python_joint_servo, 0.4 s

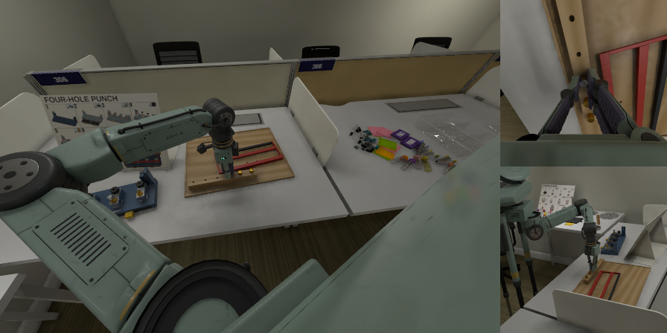R joints -34 103 87 118 -103 -86 36, 612 -187 56, 0 -1 -100, 87 -49 0, 12. Torso joints 564. Base. Head -32 48. Camera 223 -42 542, 57 -36 -74, -53 -85 0
arm.servo_j([-0.599, 1.806, 1.524, 2.052, -1.801, -1.497, 0.626])
arm.gripper.move(0.012)
torso.move(0.564)
base.move(0.000, 0.000, 0.000)
head.move(-0.560, 0.838)

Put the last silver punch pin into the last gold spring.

arm.servo_j([-0.711, 1.863, 1.400, 2.027, -1.908, -1.584, 0.733])
arm.gripper.move(0.000)
